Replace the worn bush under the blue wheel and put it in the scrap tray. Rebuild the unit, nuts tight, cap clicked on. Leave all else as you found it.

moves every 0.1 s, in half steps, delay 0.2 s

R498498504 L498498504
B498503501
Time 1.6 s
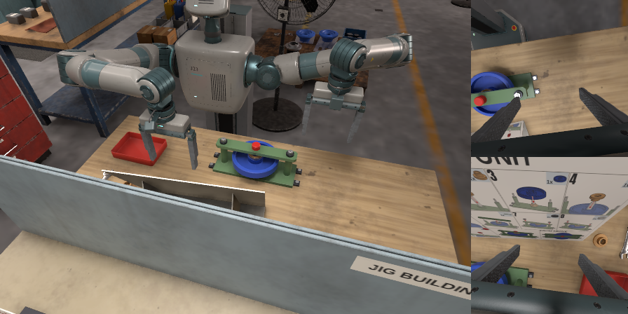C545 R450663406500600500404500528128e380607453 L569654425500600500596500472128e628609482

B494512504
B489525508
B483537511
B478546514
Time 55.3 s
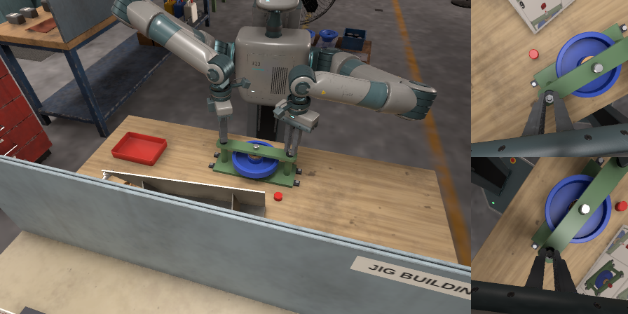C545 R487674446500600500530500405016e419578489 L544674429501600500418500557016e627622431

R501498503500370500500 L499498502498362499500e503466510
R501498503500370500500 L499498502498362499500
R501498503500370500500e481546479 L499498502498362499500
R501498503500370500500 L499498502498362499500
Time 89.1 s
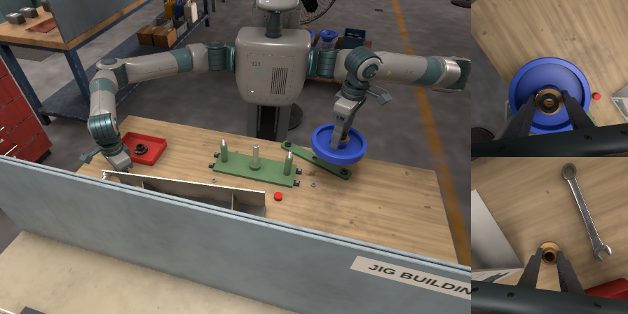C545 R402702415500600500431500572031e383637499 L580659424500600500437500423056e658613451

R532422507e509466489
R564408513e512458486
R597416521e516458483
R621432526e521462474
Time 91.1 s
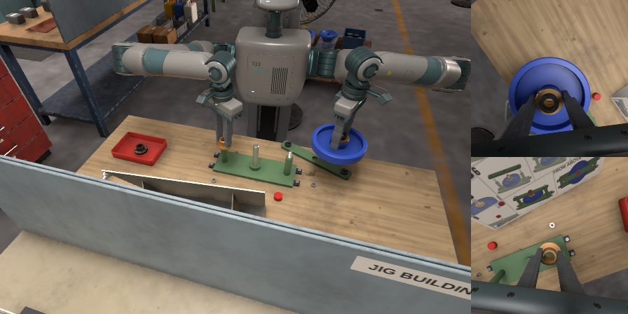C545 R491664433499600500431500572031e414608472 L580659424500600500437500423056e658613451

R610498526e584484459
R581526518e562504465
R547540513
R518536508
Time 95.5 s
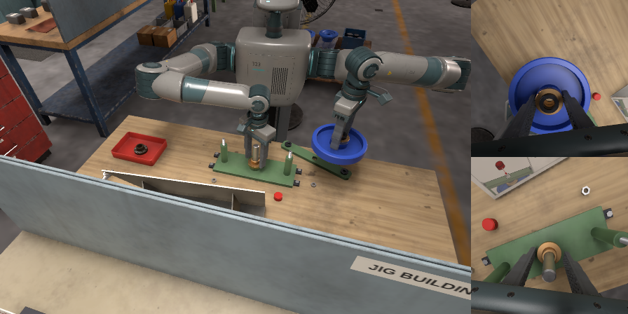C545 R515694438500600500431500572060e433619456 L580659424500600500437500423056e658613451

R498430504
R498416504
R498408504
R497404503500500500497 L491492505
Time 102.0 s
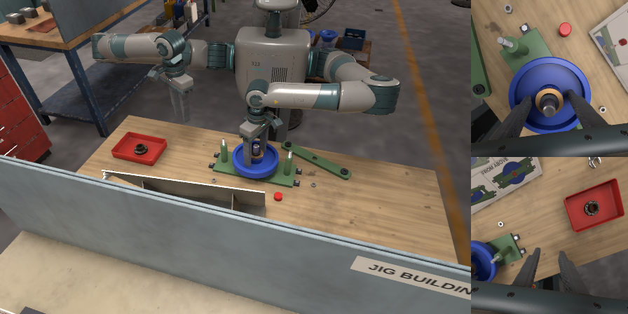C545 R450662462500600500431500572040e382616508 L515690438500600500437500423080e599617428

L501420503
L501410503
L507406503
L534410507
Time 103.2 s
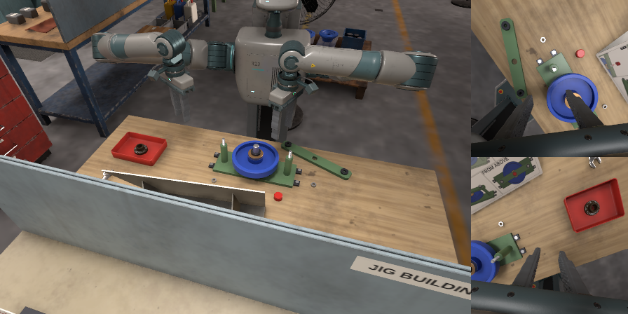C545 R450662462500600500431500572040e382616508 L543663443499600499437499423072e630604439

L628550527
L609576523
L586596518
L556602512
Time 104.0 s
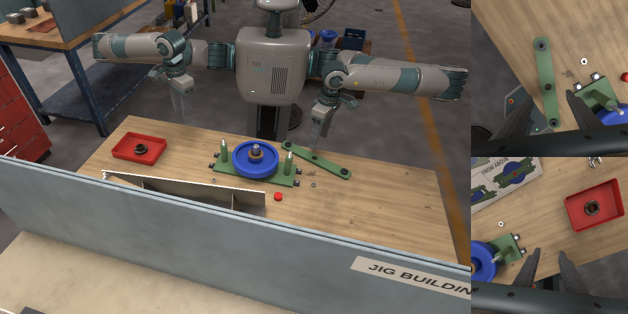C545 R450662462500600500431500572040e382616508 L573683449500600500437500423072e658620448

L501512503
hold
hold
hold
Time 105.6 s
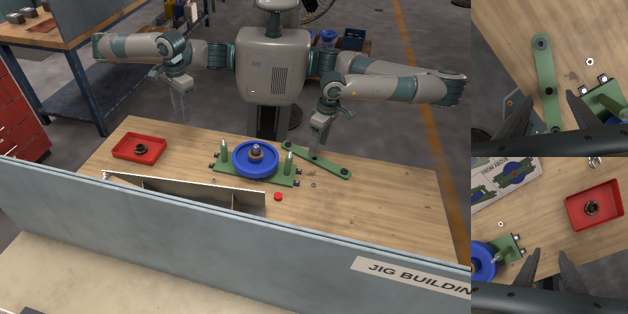C545 R450662462500600500431500572040e382616508 L573690449500600500436500423072e658624448

L501550503
L501546503
L501538503
L501530503
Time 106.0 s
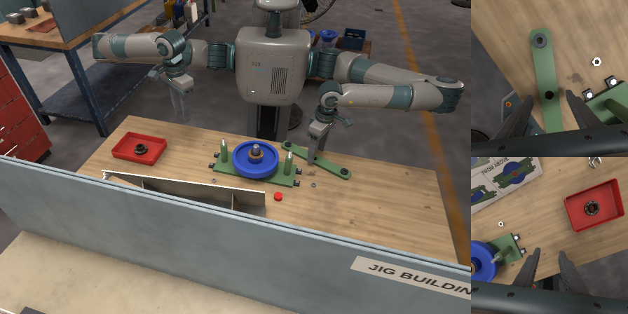C545 R450662462500600500431500572040e382616508 L573700449500600500437500423072e658630446

L501518503
hold
hold
hold
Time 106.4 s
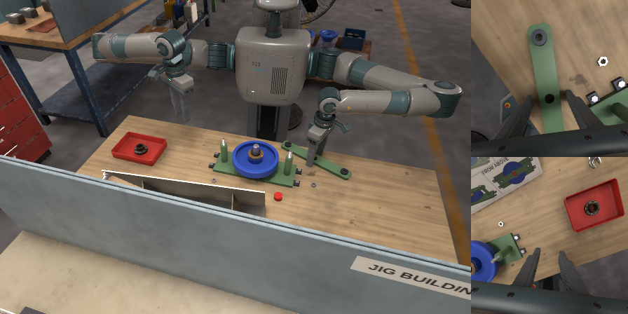C545 R450662462500600500431500572040e382616508 L574704450500600500437500423072e658633446

L500500500500500500460
L500500500500500500460
L502498501500500500460
L501498503
L501498503500500500460
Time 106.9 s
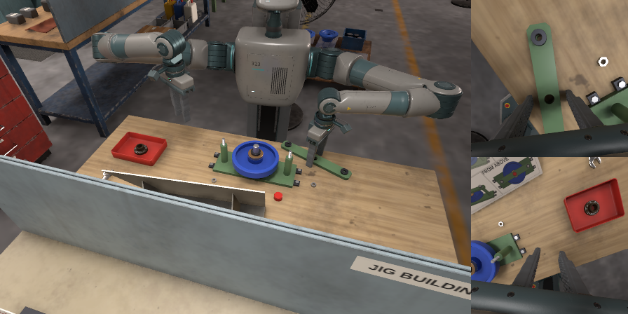C545 R450662462500600500431500572040e382616508 L573704449500600500437500423072e658633446

L501498503500500500490
L501498503500500500490
L501498503500500500490
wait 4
L499480502
L499456502500498500500
L499414502500494500500
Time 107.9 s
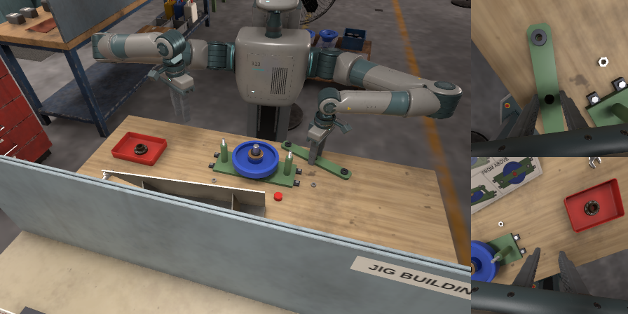C545 R450662462500600500431500572040e382616508 L574704449500600500437500423044e658633446

L499378502498490499500e498424514
L493350501498486499500e489408515
L483344499498484499500e480406511
L459350494499482502500e457410500
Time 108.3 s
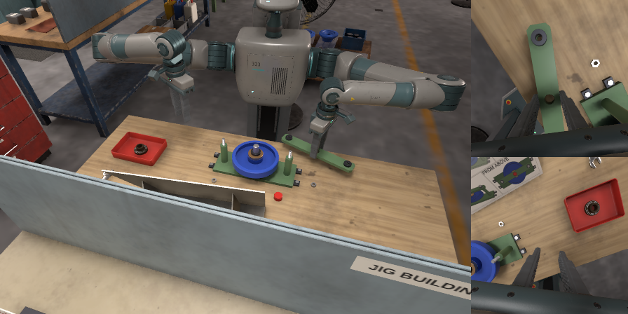C545 R450662462500600500431500572040e382616508 L574689449500600500440501420044e658623447

L433368490500480500500e435414484
L403394484500480500500e403422469
L381420479498480499500e380432459
L365448477497480501500e367446456
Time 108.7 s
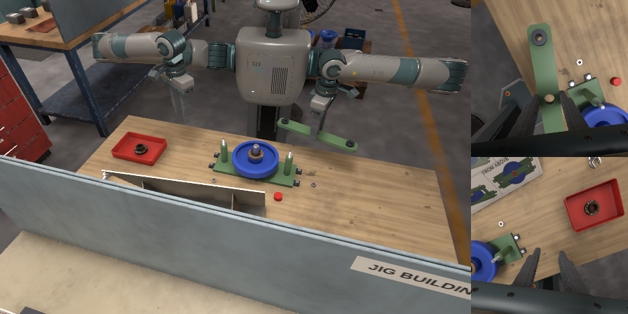C545 R450662462500600500431500572040e382616508 L565668448500600501450501413044e649609446

L358466476497480501500e362456458
L357478476499480502500e359466464
L357484476499480502500e360476468
L361496475499482502500e362486473
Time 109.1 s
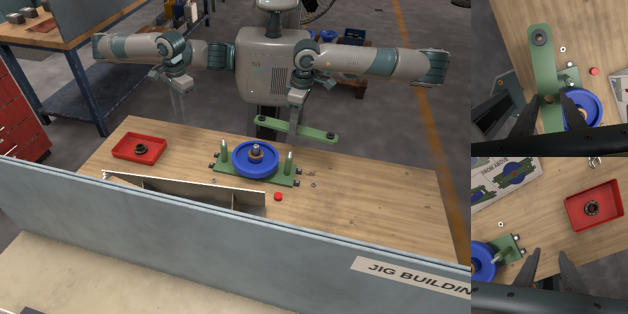C545 R450662462500600500431500572040e382616508 L542662443501600500460501408044e626601439

L369508476499484502500e371496477
L397526483499488502500e397508482
L427538487497492501500e428516486
L462538493497494501500e460522488
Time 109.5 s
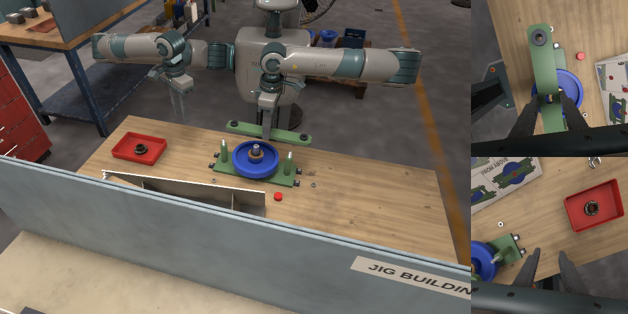C545 R450662462500600500431500572040e382616508 L523663439501600501469501405044e609599435

L486530498e482520491
L497516501e494514493
L503504503e499506497
Le499504497
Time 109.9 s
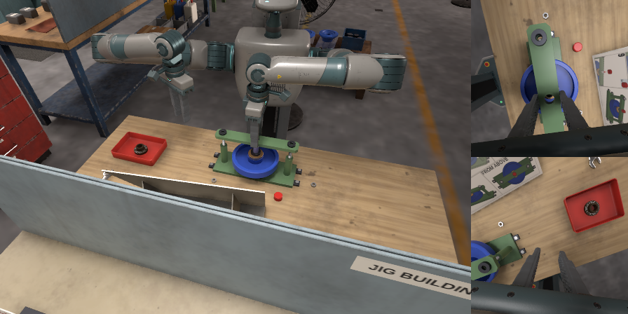C545 R450662462500600500431500572040e382616508 L515670438500600500472500404044e600602433

hold
hold
hold
hold
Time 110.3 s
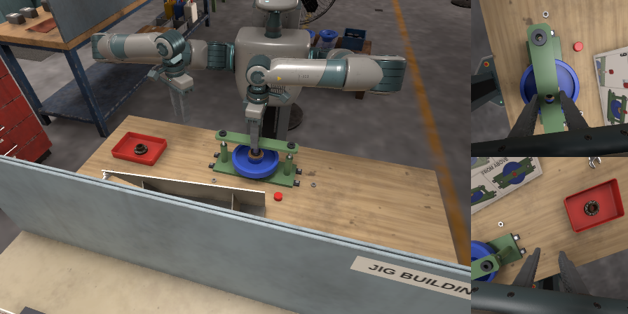C545 R450662462500600500431500572040e382616508 L515671438500600500472500404044e600603433

hold
L504490502
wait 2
L503494503
L503498503
L503502503
L504504502502500501500
L504506502e503508497
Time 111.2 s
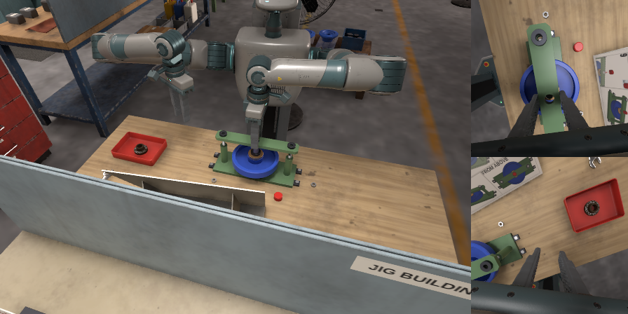C545 R450662462500600500431500572040e382616508 L516671438500600500472500404044e600603432

L504506502e503508497
L503506503e501506498
L503506503e499506497
L503506503e499506497
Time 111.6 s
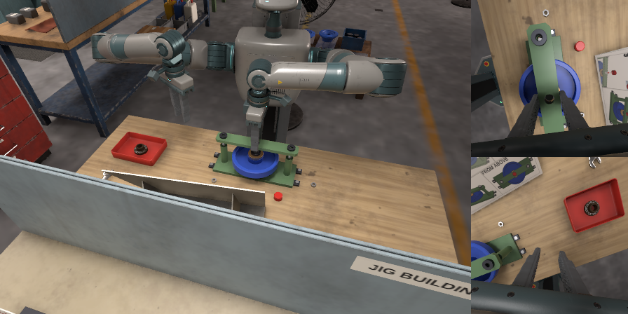C545 R450662462500600500431500572040e382616508 L516674438500600501472501404044e601604432

L504506502e497508497
L504506502e499508497
L504506502e499508497
L503508503e497508497
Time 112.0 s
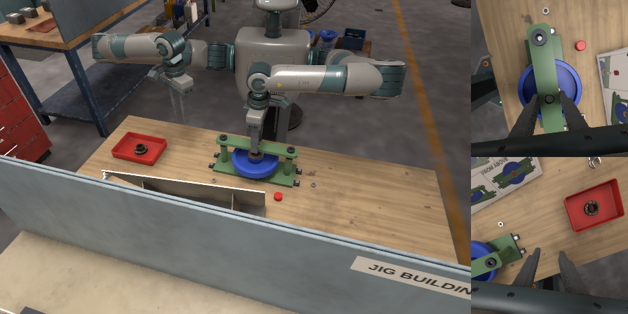C545 R450662462500600500431500572040e382616508 L516676438500600501472501404044e601605431

L503506503e497506497
L504506502e500510496
L504504502e499506497
L504502502e501506498
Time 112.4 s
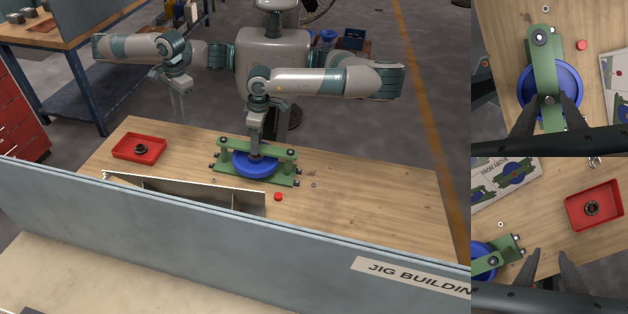C545 R450662462500600500431500572040e382616508 L516679438500600501472501404044e600607431

hold
hold
L504492502
hold
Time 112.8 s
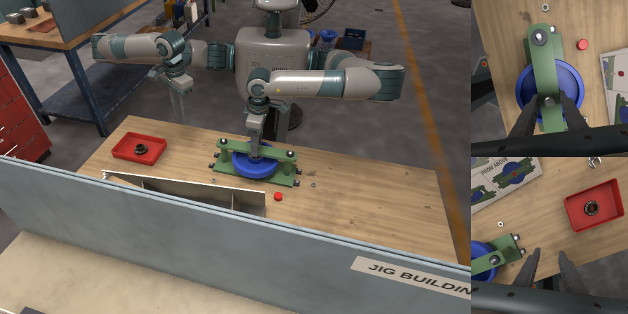C545 R450662462500600500431500572040e382616508 L516680438500600500472500404044e600608431

hold
hold
L504498502500500500526
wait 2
L501502503
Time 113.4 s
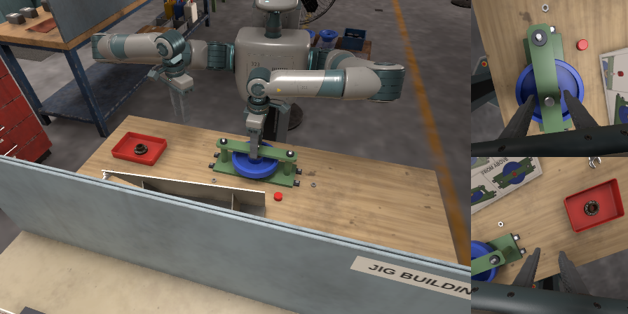C545 R450662462500600500431500572040e382616508 L516680438500600500472500404070e600608431

L501500503
L501484503
L504462502
R511504489 L506436500499494502497
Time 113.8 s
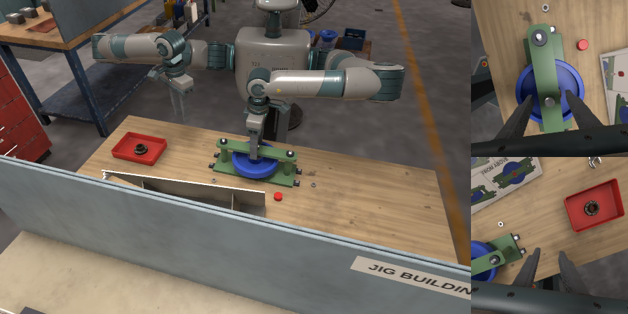C545 R450662462500600500431500572040e382616508 L516680438500600501472501404070e600608431

R521512474 L512416498499486502492
R541526448 L540416486500464500500e542452524
R557538424 L577428471500438500494e572452530
R569548407 L608454458500412500500
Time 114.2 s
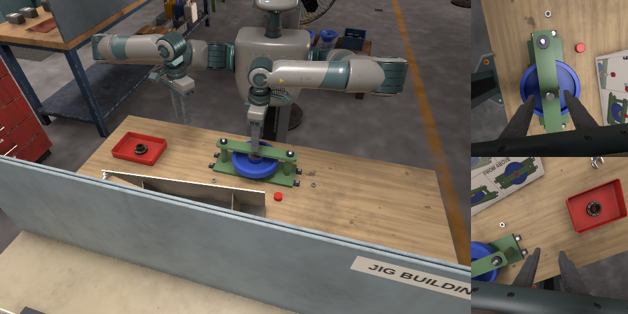C545 R452664459500600500431500572040e384616504 L517668437499600500479500402062e603602433

R575552401 L623476453500398500494
R576554399 L623492453500392500500
R574556399e567518406 L618500455501390498495e600492535
R571562402 L614510458501390498500e593494536
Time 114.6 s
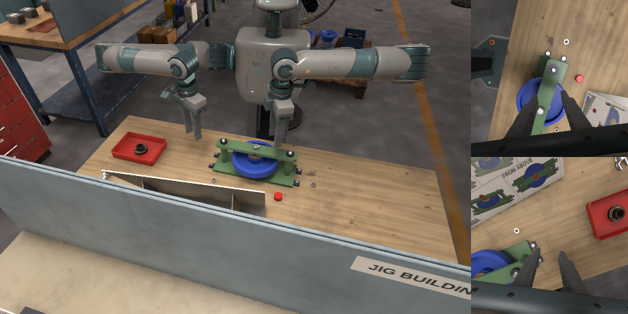C545 R462671445500600501431499572040e391617492 L533663431499600500524500403050e616597437

R566568408 L610516459501390498495
R555572423 L607532462501390498500
R541574443 L600550463501390498500
R525562465 L585576468500390500500e562528517
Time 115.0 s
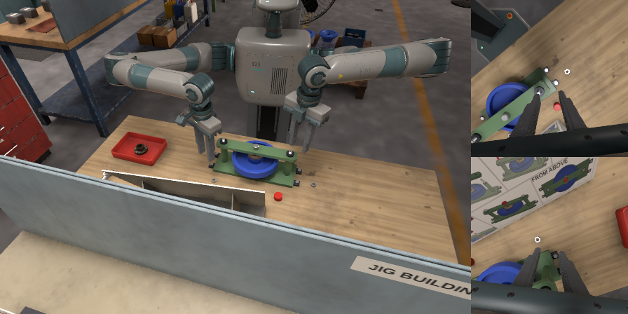C545 R473681429500600501431499572040e402620477 L551665424500600500576500435040e633596444

R511546483 L566598475498392499500e546532508
R504526495 L545608486498406499500e527534498
L526604494498422499500
L512584498500446500500
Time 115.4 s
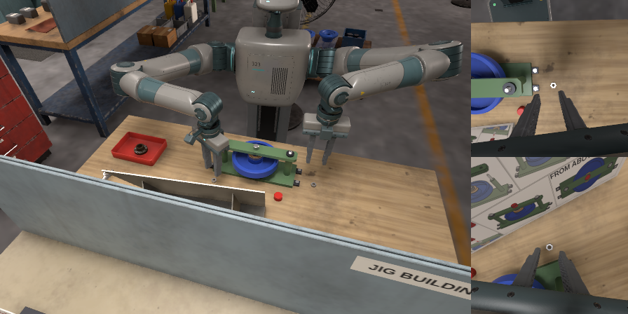C545 R478691423500600501431499572040e407626470 L565678418500600500600500492040e644600447

R499500502 L504558500500466500500
L499532502
L499514502
hold
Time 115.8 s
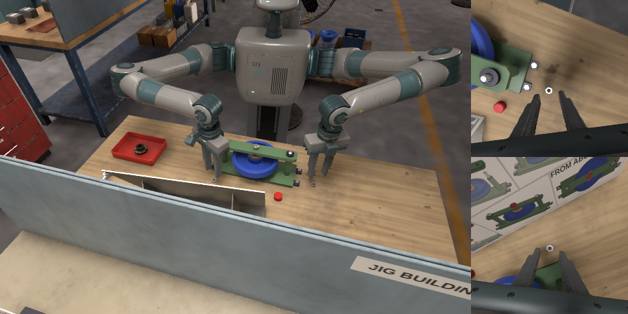C545 R478692423500600500431500572040e407627470 L567692417500600500597500523040e646606445

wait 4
R497498501 L497498503
hold
hold
hold
